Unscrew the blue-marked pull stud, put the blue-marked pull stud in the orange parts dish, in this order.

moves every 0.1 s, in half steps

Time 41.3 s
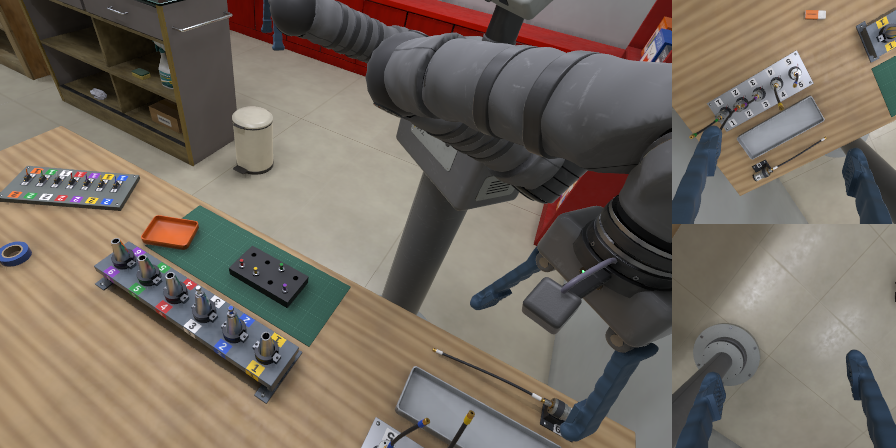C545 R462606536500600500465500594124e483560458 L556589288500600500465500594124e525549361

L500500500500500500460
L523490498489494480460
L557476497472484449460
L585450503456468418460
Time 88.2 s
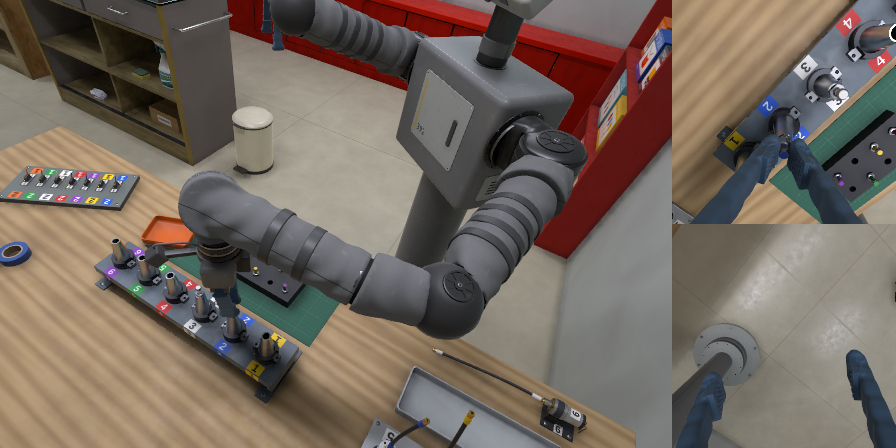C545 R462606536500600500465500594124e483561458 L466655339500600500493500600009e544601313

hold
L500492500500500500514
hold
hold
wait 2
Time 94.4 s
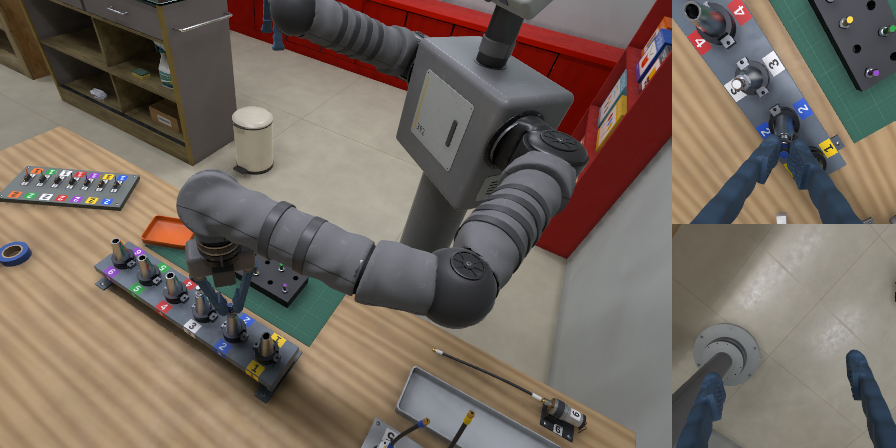C545 R462606536500600500465500594124e483561458 L466654339501600500592500539008e544592312

L500494502500340502500
L500494500500340502500
L500492500500338500500
L500492500502350500500
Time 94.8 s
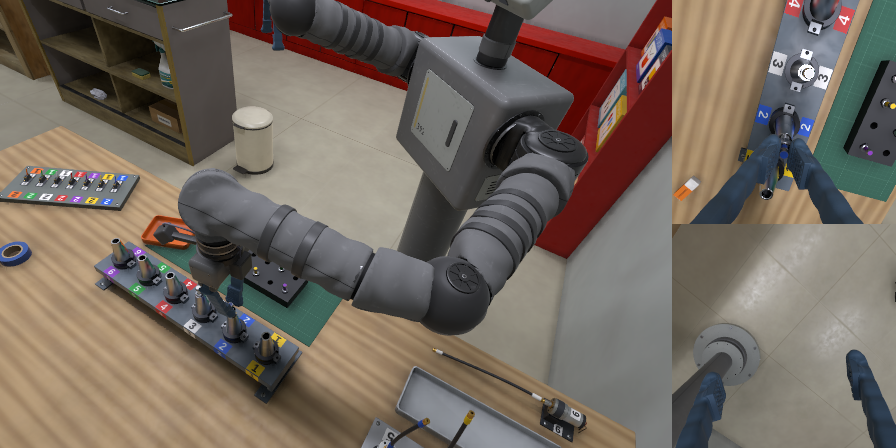C545 R462606536500600500465500594124e483561458 L466654339500600499529500596009e544597313

L500492500502392500500
hold
L500492500500476502500
hold
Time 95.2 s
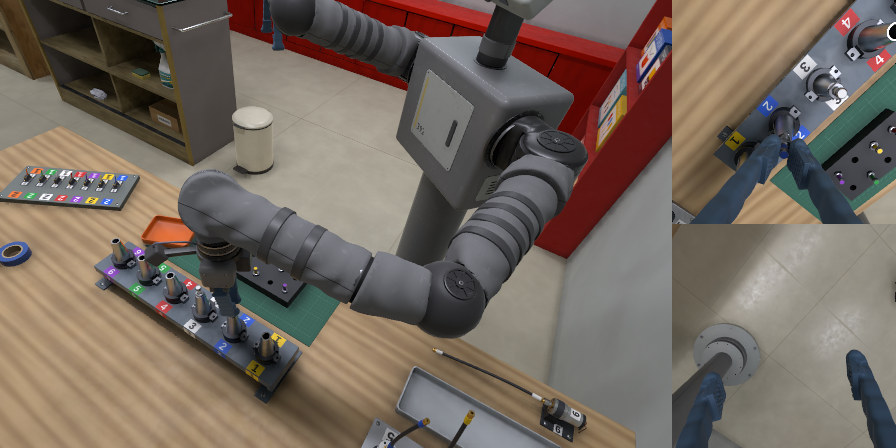C545 R462606536500600500465500594124e483561458 L466654339500600500494500600009e544600313

hold
L500492500500498500500
hold
hold
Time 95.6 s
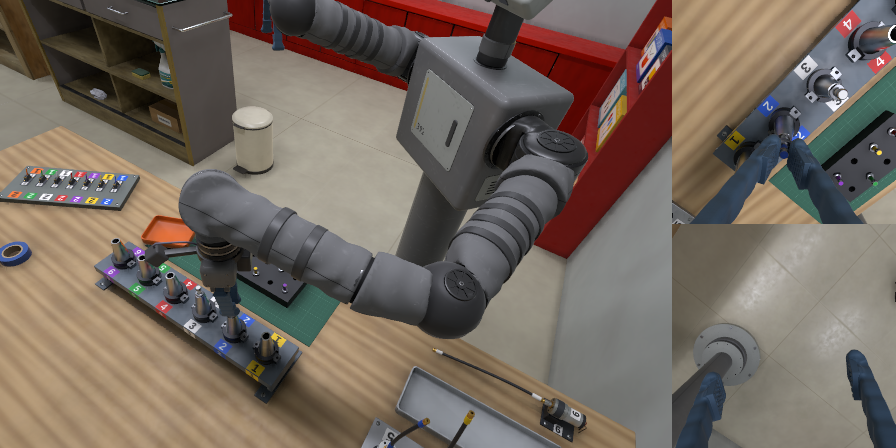C545 R462606536500600500465500594124e483561458 L466654339500600500493500600009e544600313

L500492500500500500515
hold
hold
hold
hold
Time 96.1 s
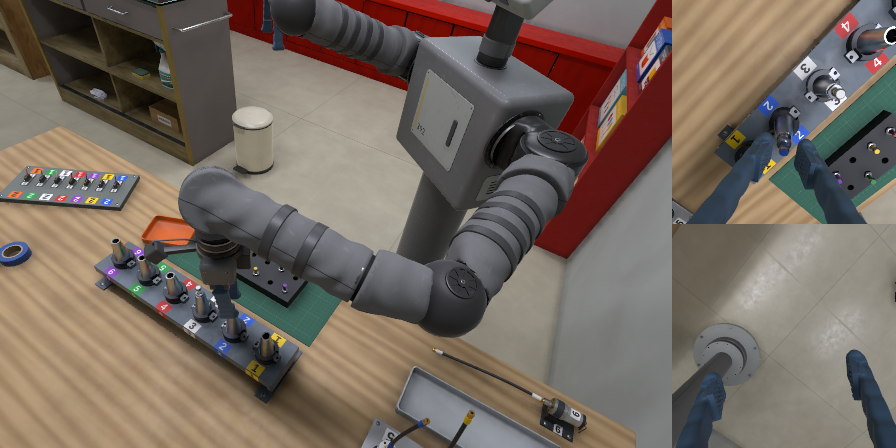C545 R462606536500600500465500594124e483561458 L465653339500600500493500600024e544599313

hold
L502504500500512500500
L500504500500556500500
L500504500500602500500
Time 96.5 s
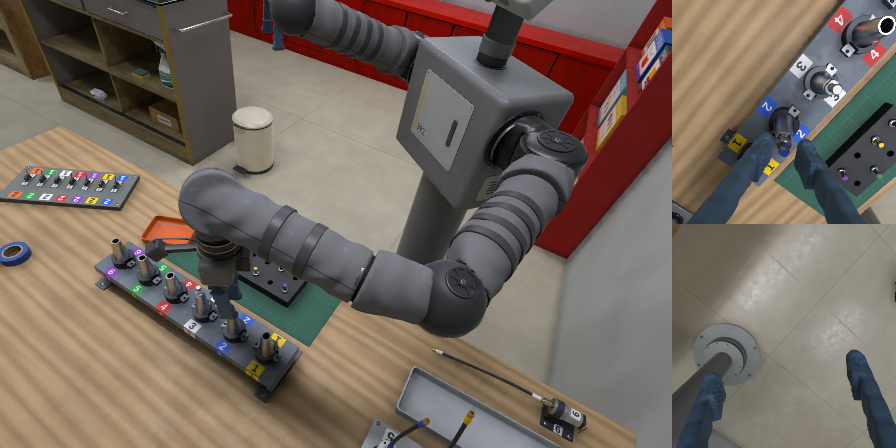C545 R462606536500600500465500594124e483561458 L466653339500600500507500600024e544599313

L500502500500638500500
L500502500500656500500
L500502500498662500500
L500502500498664500500
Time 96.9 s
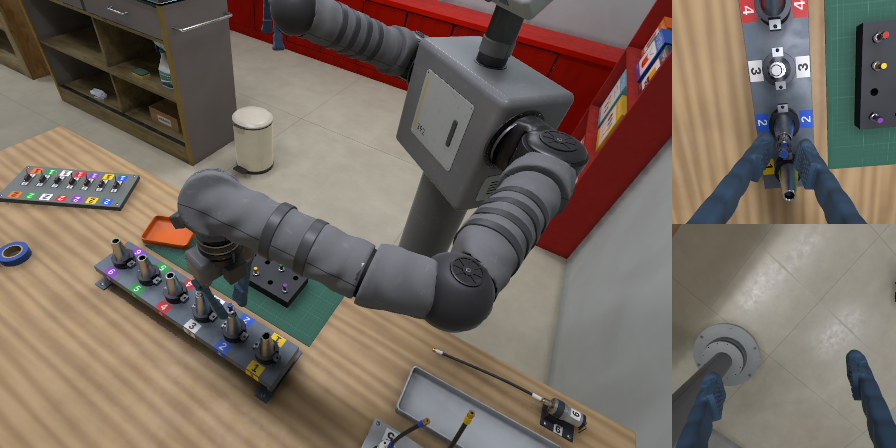C545 R462606536500600500465500594124e483561458 L466654339500600500578500562024e545594312

L500502500500664500500
L500502500500664498500
L500502500500664500500
L500502500500664500500
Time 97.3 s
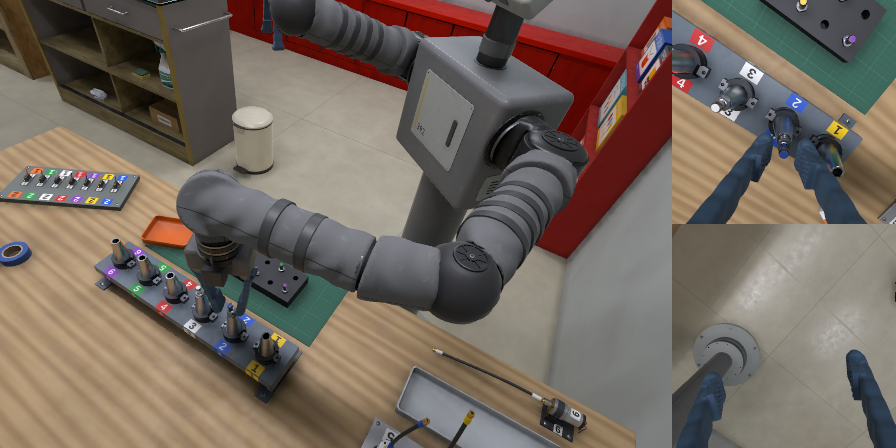C545 R462606536500600500465500594124e483561458 L465654339500600500597500478024e545589312

L500500500500664500500
L500500500500664500500
L500500500500664500500
L500500500500664500500
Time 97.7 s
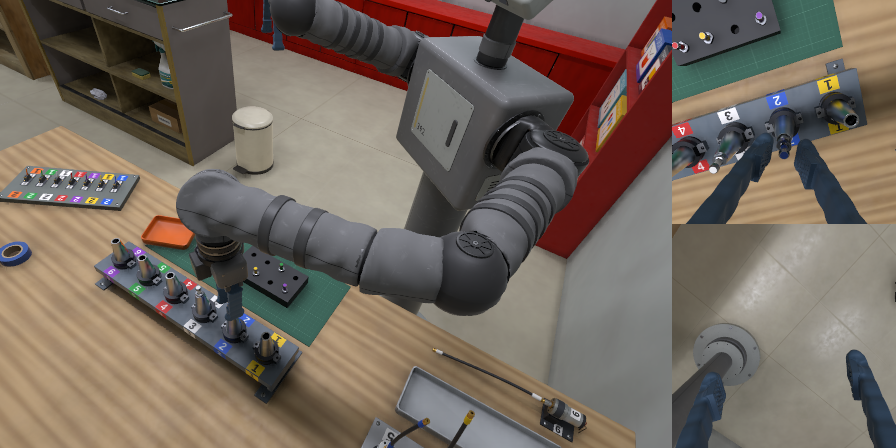C545 R462606536500600500465500594124e483561458 L466654339500600500544500410024e545585313

L500500500500666500500
L500500500500666500500
L500500500500664500500
L500500500500664500500
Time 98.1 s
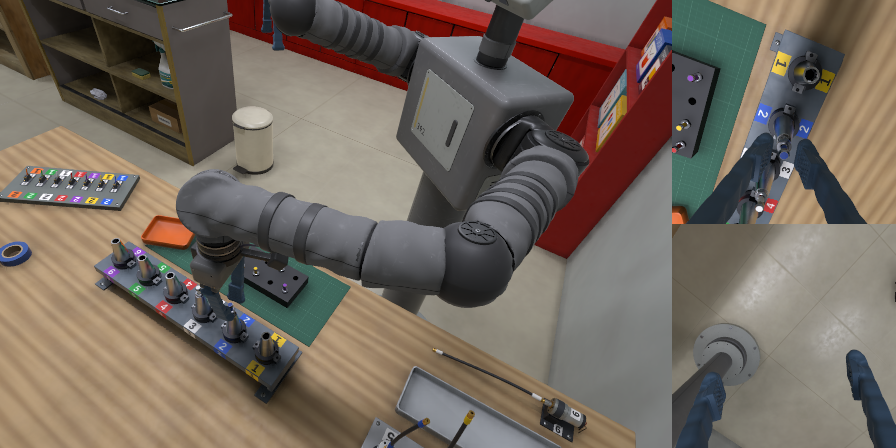C545 R462606536500600500465500594124e483561458 L466654339500600500457500410024e545582313

L500498500500664500500
L500500500500664500500
L500500500500664500500
L500500500500664500500
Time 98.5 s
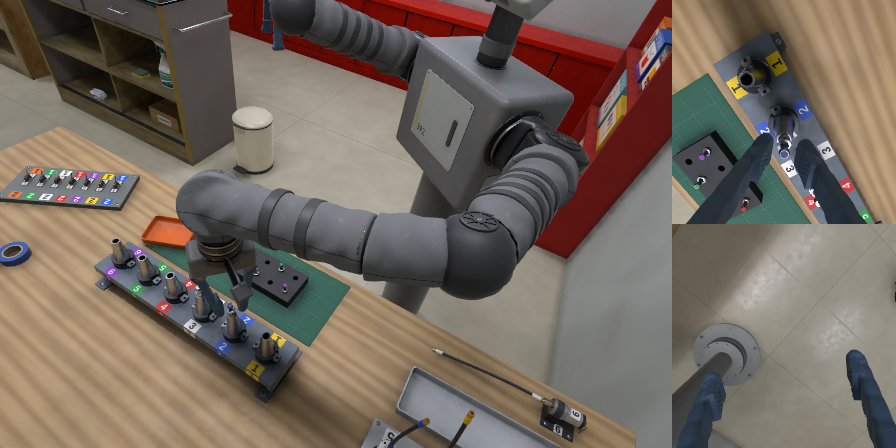C545 R462606536500600500465500594124e483561458 L466654340500600500403500477024e545578314

L500500500498664500500
L500498500500662500500
L500500500498650500500
L500500500500628500476
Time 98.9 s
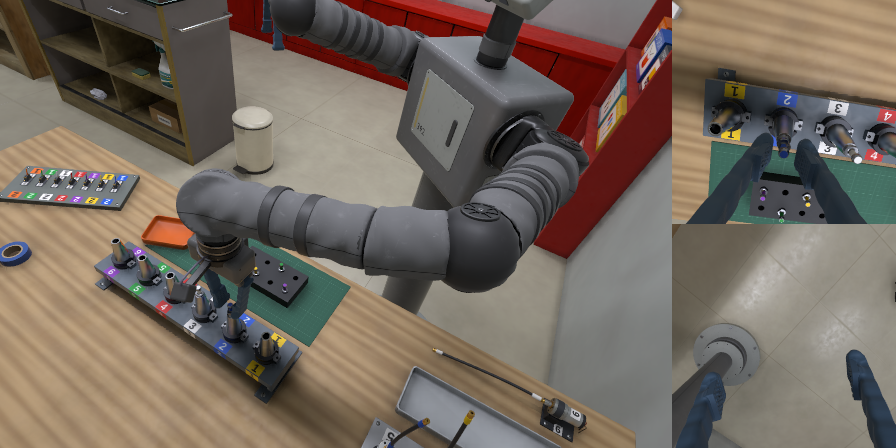C545 R462606536500600500465500594124e483561458 L466654339500600500419500559024e544576314

L500500500500586500500
hold
L500500500500518500500
hold
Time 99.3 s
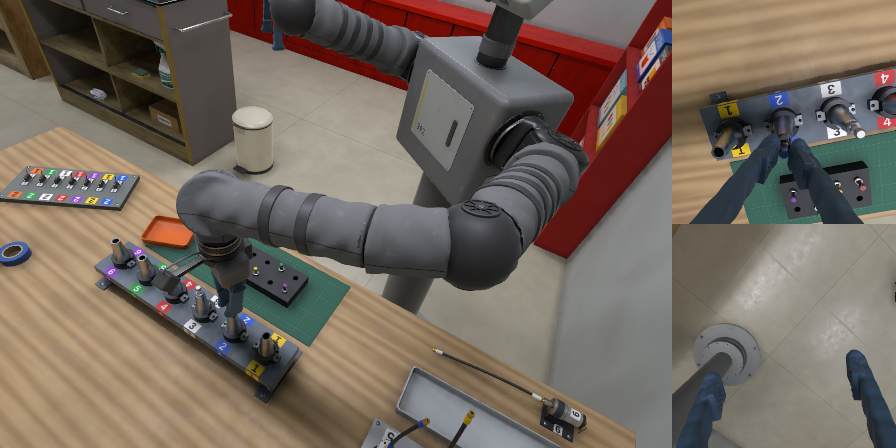C545 R462606536500600500465500594124e483561458 L466654339500600500439500579009e545575314

L500500500
L500500500500490500500
L500500500500448500500
L500500500500400500500e498514498
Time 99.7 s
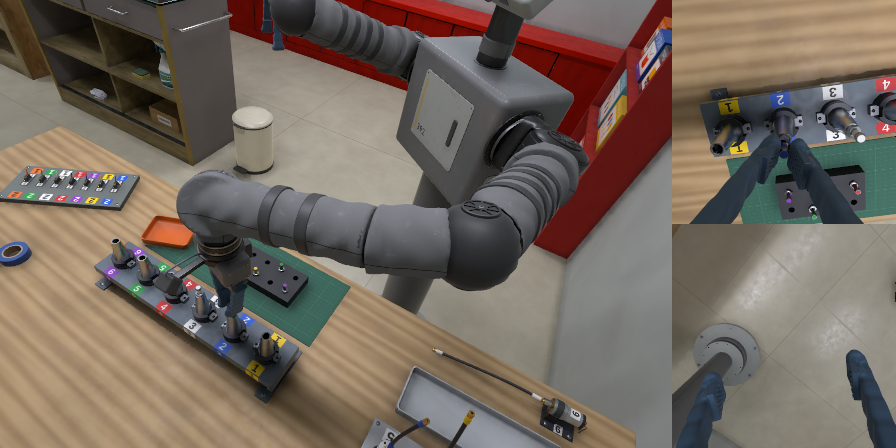C545 R462606536500600500465500594124e483561458 L466654339500600500429500571009e545575314

L500500500500364500500e499518496
L500500500500346500500
L500500500502342500500
L500500500502340500500
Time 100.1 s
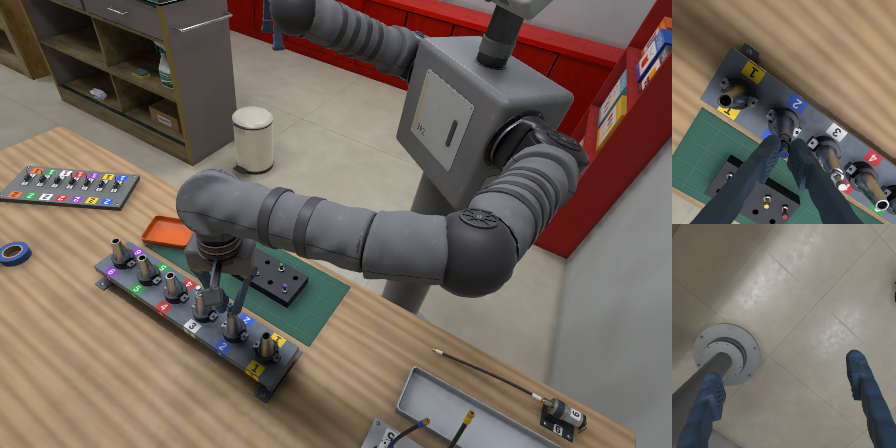C545 R462606536500600500465500594124e483561458 L466654339500600500400500497009e544578314

L500500500502340500500
L500500500500338500500
L500500500500338500500
L500500500500338500500
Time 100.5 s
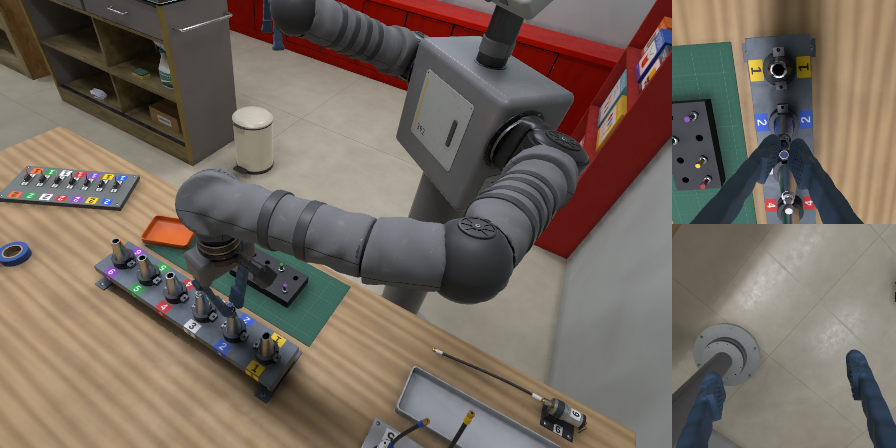C545 R462606536500600500465500594124e483561458 L466654339500600500439500421009e544580313

L500500500500340502500
L500500500500340502500
L500500500500340502500
L500500500500338500500
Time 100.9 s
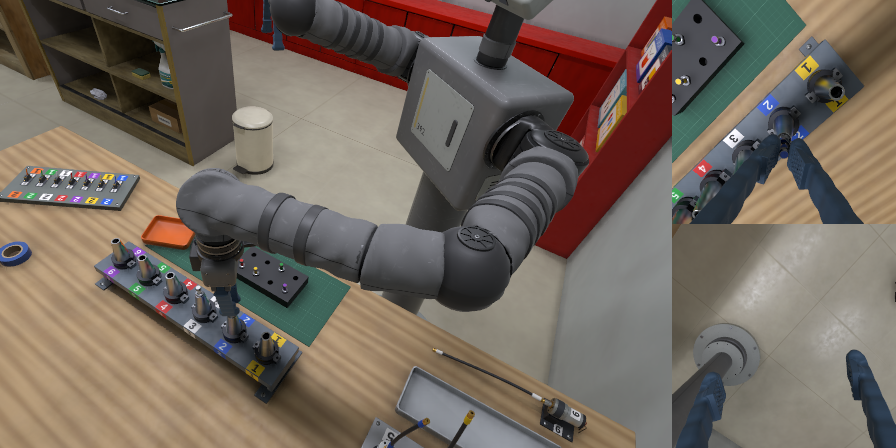C545 R462606536500600500465500594124e483561458 L465654339500600500521500402009e545583313

L500500500502338500500
L500500500502338500500
L500500500500340500500
L500500500500340500500
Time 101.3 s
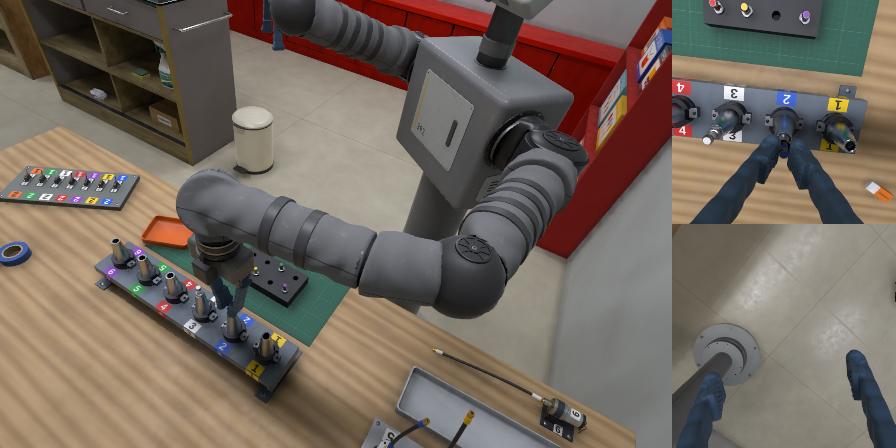C545 R462606536500600500465500594124e483561458 L466654339500600500589500454009e545587312

L500498500500340500500e500532498
L500498500500338502500
L500498500500338502500
L500496500500338502500
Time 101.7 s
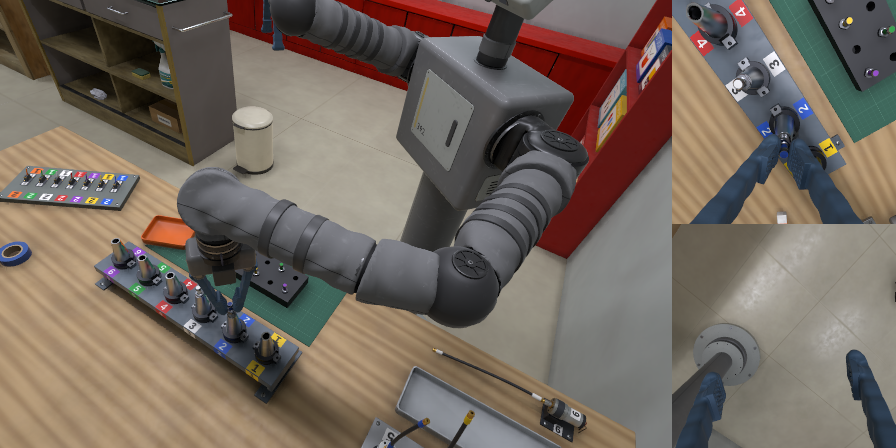C545 R462606536500600500465500594124e483561458 L466653339500600500592500539009e545592312

L500498500502340500500
L500498500502340500500
L500498502502340500500
L500498500500350500500
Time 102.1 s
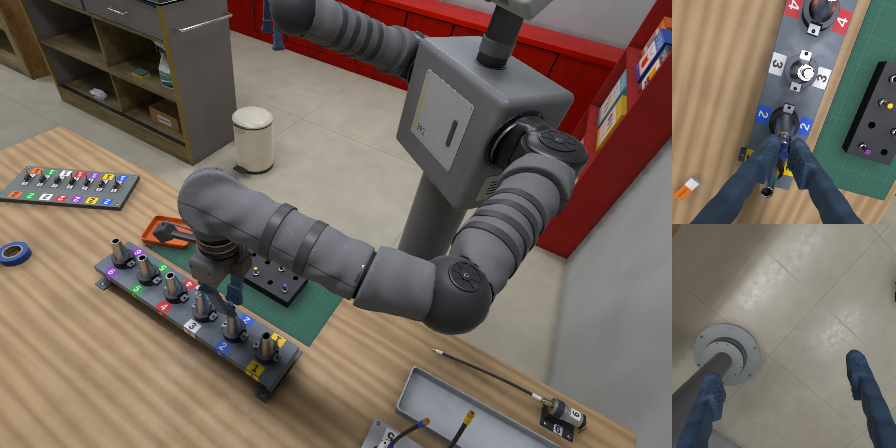C545 R462606536500600500465500594124e483561458 L466653339500600500530500596009e544596313

L500498500500392500500
hold
L500500500500476500500
L500500500500492500500
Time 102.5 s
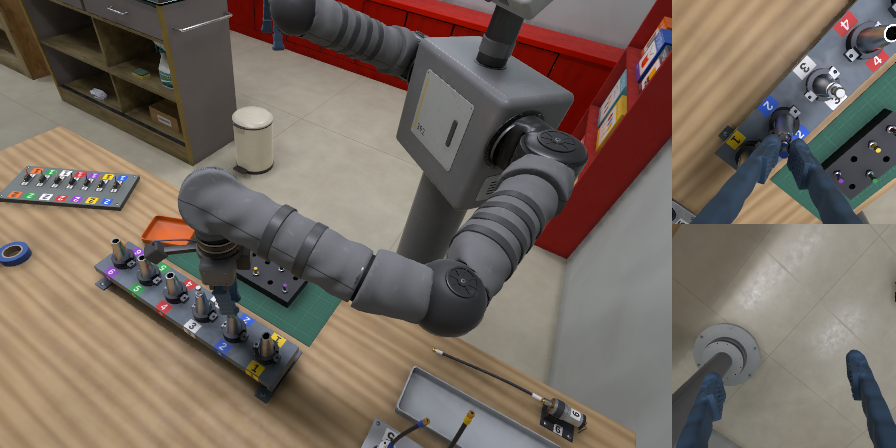C545 R462606536500600500465500594124e483561458 L466653339500600500494500600009e544599313

hold
hold
L500480500
L497460504500508502500
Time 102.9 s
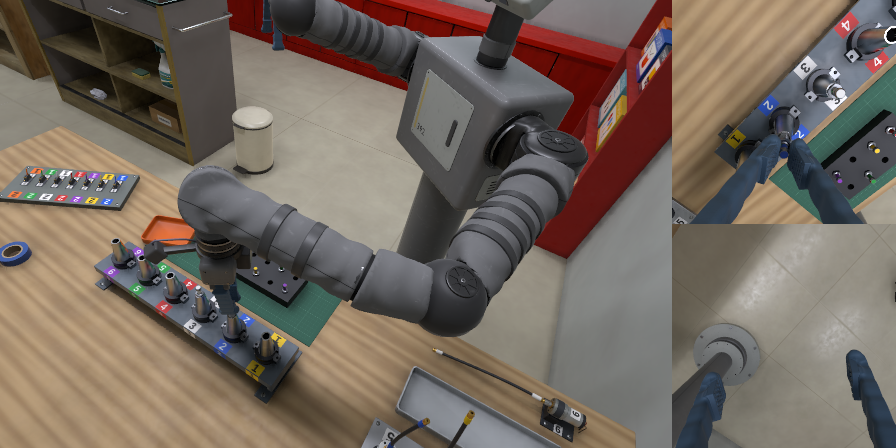C545 R462606536500600500465500594124e483561458 L465652339500600500493500600009e544599313

L485446520499544508500
L467446543500588514500
L444458574497622520500
L424474599492638523500
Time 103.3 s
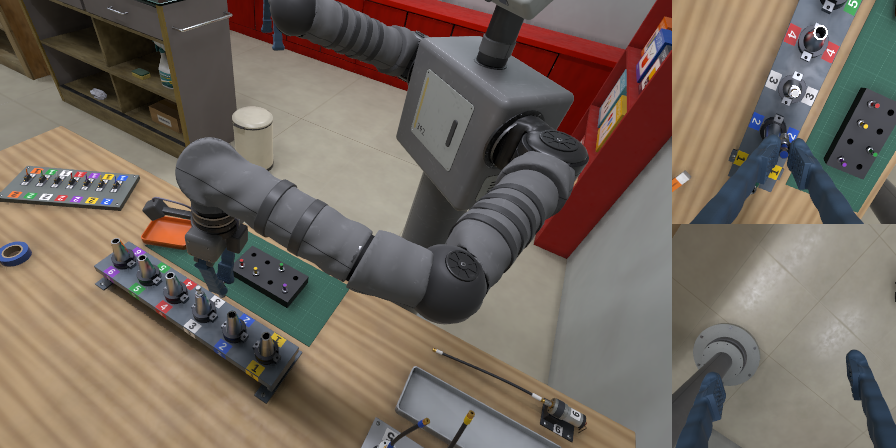C545 R462606536500600500465500594124e483561458 L460644346493600501538502593009e542593314

L409492617488642526500
L403508624483644528500
L403518626479644529500
L403526624475642530500
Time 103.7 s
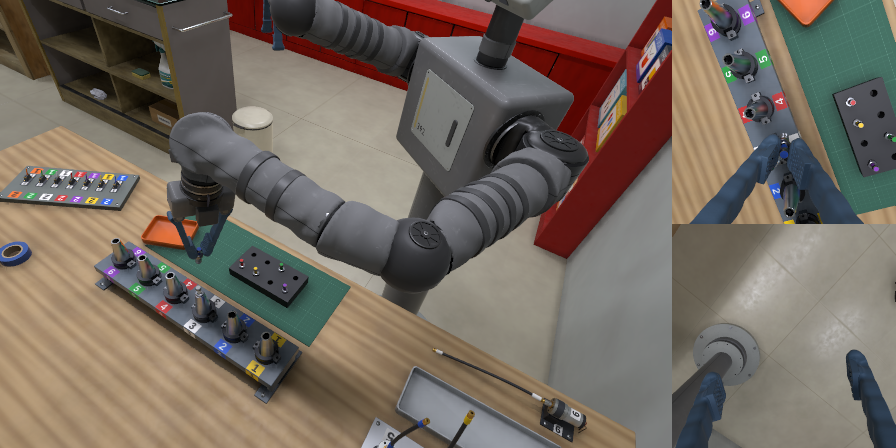C545 R462606536500600500465500594124e483561458 L445645365480598503591517538009e533592324

L405534625471642532500
L405540625466640533500
L406546623460640534500
L406550623456638534500
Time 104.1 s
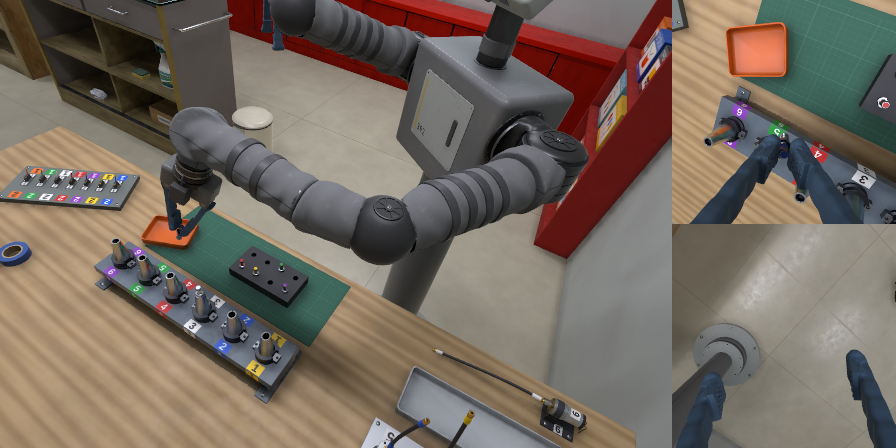C545 R462606536500600500465500594124e483561458 L430651385467594506586532461009e524594336

L408556619452636535500
L409560617448634536500
L411568614443632538500
L416572610439626539500
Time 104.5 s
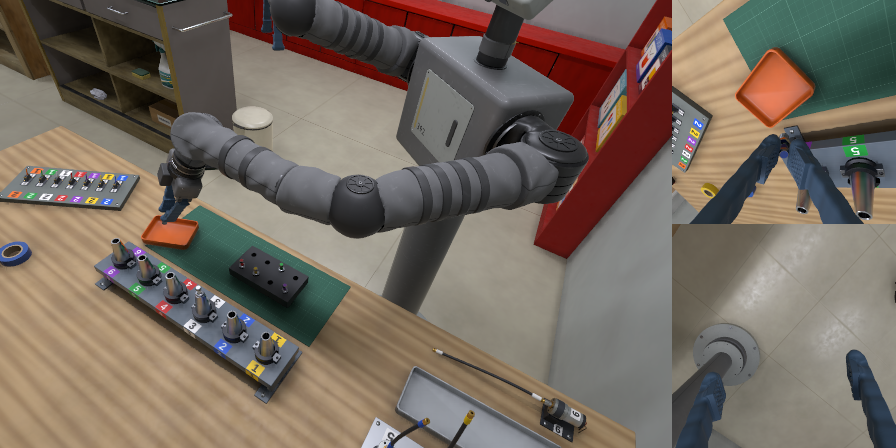C545 R462606536500600500465500594124e483561458 L416661403456589509530524408009e517598352

L429572592444608534500
L444564572455586529500
L465544543471554520500
hold
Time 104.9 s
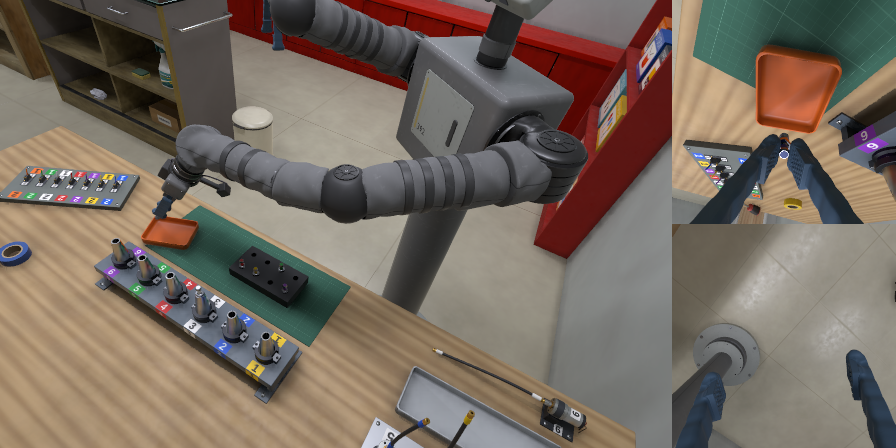C545 R462606536500600500465500594124e483561458 L407670414447584510484502401009e514604366

hold
L498504502498504502500
L500502500
hold
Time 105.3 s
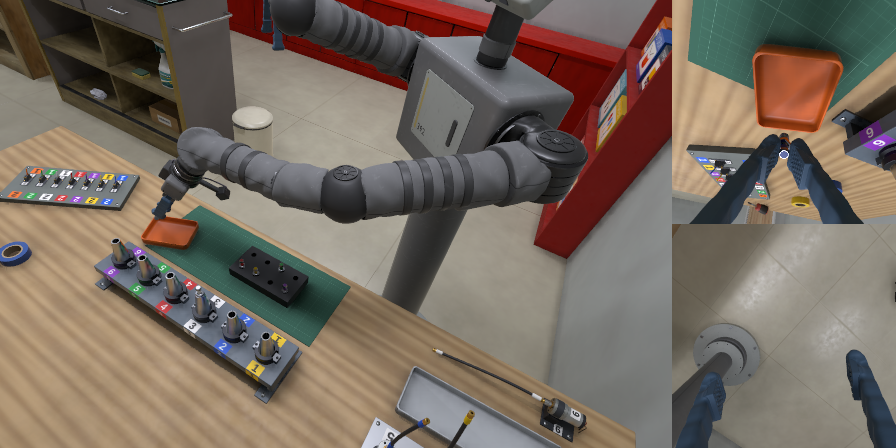C545 R462606536500600500465500594124e483561458 L407671415446584510481500402009e514604367

L500504498
L505526497
L509548493
L509560495
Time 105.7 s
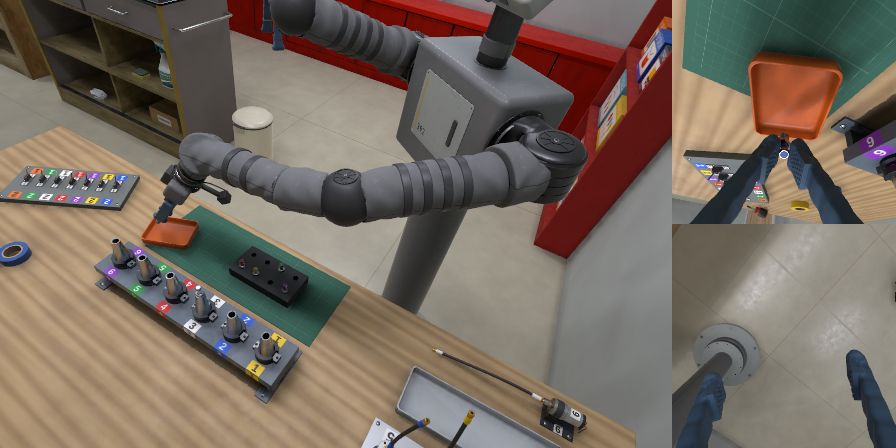C545 R462606536500600500465500594124e483561458 L407675414446584510481500402009e514606367

L507560495
L511548498
L517538497
L519528497
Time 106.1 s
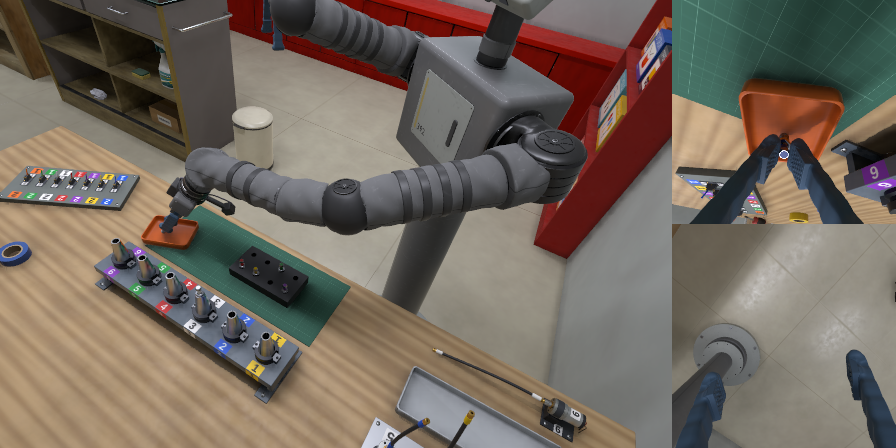C545 R462606536500600500465500594124e483561458 L409682414446584510481500402009e515611366

L517522497
L515526496
L512526498
L511520498
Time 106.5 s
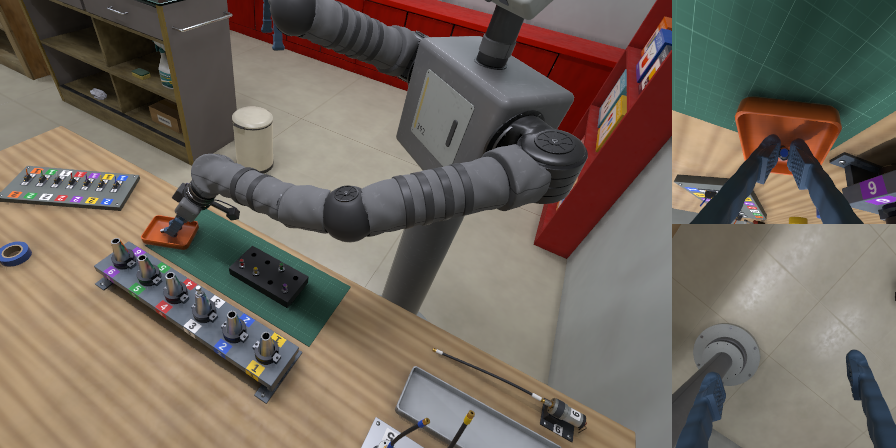C545 R462606536500600500465500594124e483561458 L412686413446584510481500402009e516612363

hold
L502506498
hold
hold
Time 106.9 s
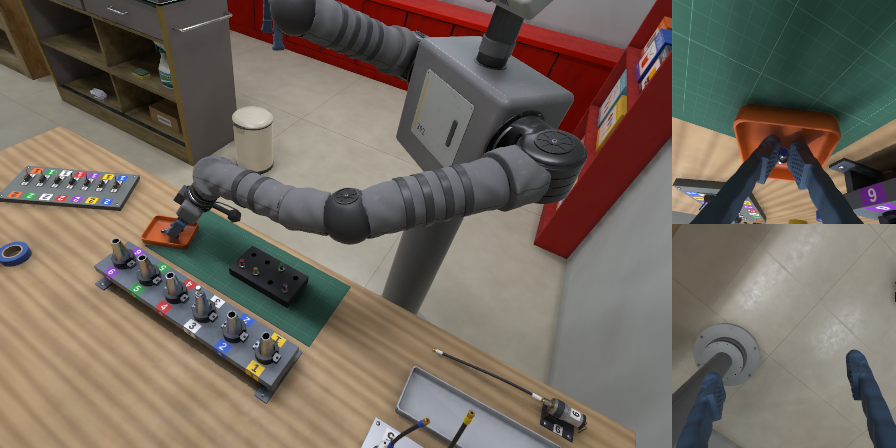C545 R462606536500600500465500594124e483561458 L412687413446584510481500402009e516613363

hold
L500502500500500500514
hold
hold
hold
